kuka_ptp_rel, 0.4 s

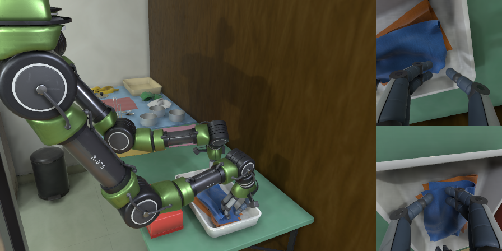R joints -9 22 76 4 -68 -168, 620 -103 828, -21 17 -96, -98 -1 21, 22, tips 0 -20 146, 12 19 147, -12 19 146. L joints -20 30 68 -40 -93 -98, 642 92 862, 0 0 -100, 41 91 0, 25, tips 0 22 145, 12 -21 147, -12 -20 147. Torso joints 643. Base. Camera 125 -785 1523, 38 83 -40, 91 -40 3

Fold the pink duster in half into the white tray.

R: GRIP(23.6)
L: PTP_REL {A1 -0.57, A2 -2.98, A3 7.20, A4 1.64, A5 2.76, A6 -10.20}
